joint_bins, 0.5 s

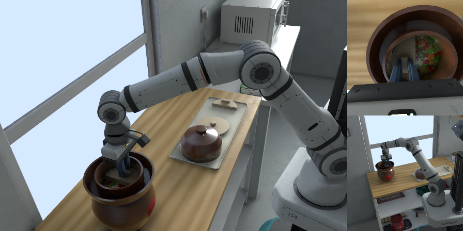R joints 50 35 76 0 70 27, 462 -471 169, 0 0 -100, 97 23 0, 13. Torso joints 388. Base. Camera 897 75 819, -65 -52 -56, -60 80 -5

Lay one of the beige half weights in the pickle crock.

128 128 130 128 126 128 54 128 128 128 128
